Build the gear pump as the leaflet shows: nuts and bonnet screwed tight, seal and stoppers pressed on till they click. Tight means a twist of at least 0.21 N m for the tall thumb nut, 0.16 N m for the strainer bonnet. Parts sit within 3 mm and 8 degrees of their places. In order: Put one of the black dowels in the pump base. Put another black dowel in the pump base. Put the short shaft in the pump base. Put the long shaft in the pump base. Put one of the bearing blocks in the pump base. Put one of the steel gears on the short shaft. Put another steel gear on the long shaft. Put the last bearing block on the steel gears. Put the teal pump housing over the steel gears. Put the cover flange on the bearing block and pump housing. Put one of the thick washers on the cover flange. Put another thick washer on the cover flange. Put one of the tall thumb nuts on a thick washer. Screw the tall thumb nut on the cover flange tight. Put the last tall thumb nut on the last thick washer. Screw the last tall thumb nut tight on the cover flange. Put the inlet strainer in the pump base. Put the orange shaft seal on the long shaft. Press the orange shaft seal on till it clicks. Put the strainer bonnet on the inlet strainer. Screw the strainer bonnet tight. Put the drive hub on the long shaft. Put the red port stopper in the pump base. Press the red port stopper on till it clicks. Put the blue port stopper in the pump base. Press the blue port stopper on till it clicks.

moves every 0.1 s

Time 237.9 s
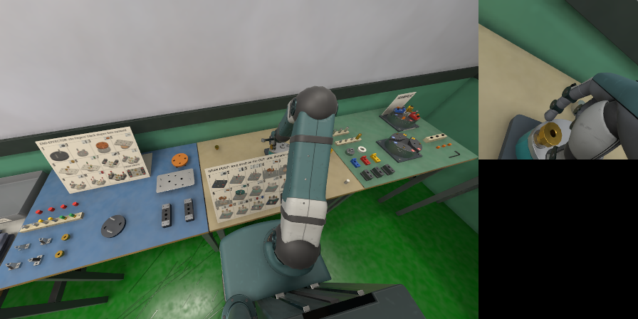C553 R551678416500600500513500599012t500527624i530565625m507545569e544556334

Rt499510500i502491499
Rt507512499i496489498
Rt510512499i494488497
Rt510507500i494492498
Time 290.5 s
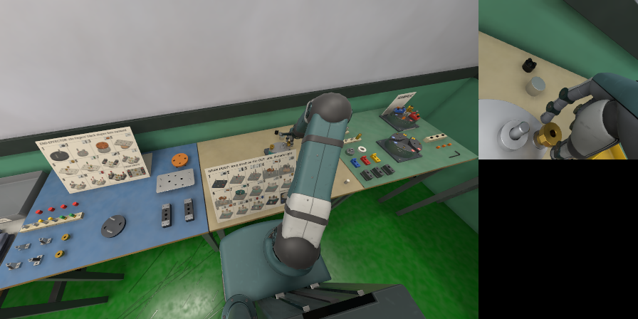C553 R578678422499600500530500595002t500534624i530558625m507545569e556561336

Rt511507500i494491498
hold
Rt510506499i494493497
R500501500t511507499i494493497
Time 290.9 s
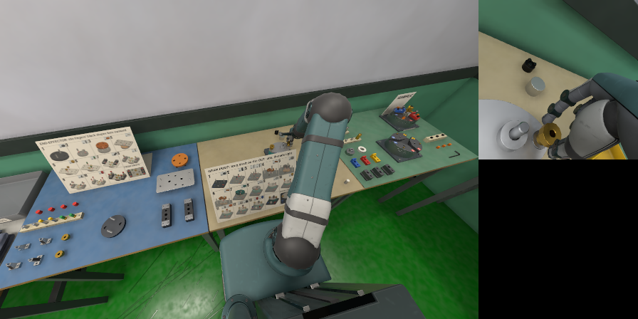C553 R578678423499600500530500595005t502532625i527560625m507545569e556561336

Rt512507498i494493496
Rt512508498i494492497
Rt512509497i494492496
Rt511510497i494491497
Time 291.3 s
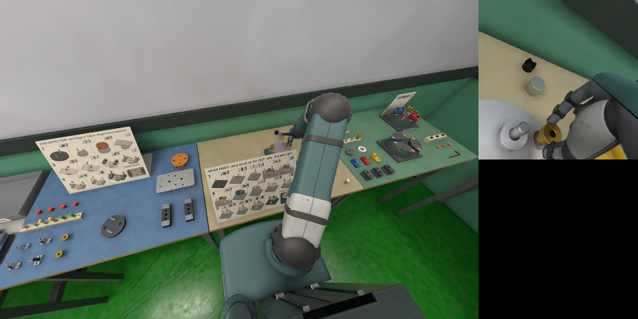C553 R578678423499600500530500595010t509528625i520563625m507545569e556561336

Rt510511497
Rt505499500i496501500
Rt503497500i498503500
Rt502495500i499505500
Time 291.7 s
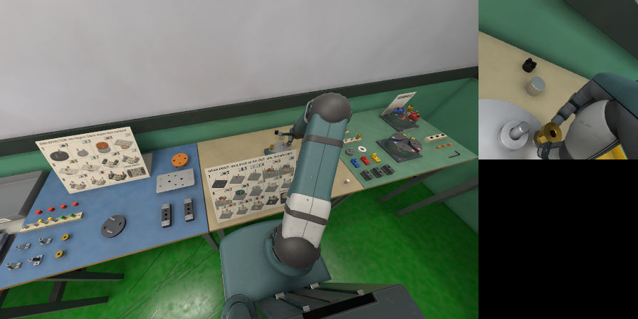C553 R578678423499600500530500595015t514525625i515566625m507545569e556561337

Rt499497500i502504500
Rt492499500i507501500
Rt487504500i513496500
Rt485507500i514493500
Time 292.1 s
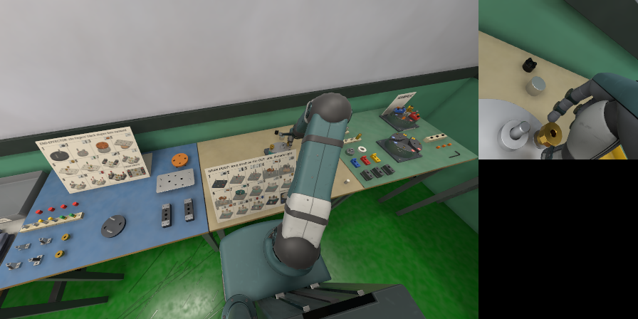C553 R578678422499600500530500595016t505525625i525567626m507545569e556561337

Rt490508500i509492500
Rt499510500i502491499
Rt507512499i495489497
Rt510512498i493488496
